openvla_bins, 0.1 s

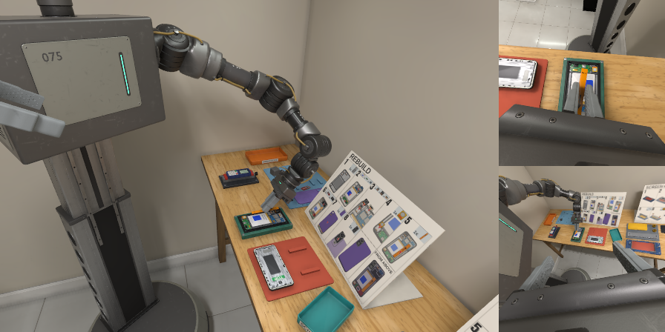R -276 -71 368, 59 22 78, 67 41 -62, 110. L 57 149 1002, -64 74 22, -19 -43 89, 12. Base. Camera 719, 2 -86 -51

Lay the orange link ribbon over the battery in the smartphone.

128 128 128 128 128 128 255 126 136 128 132 120 129 20 128 128 128
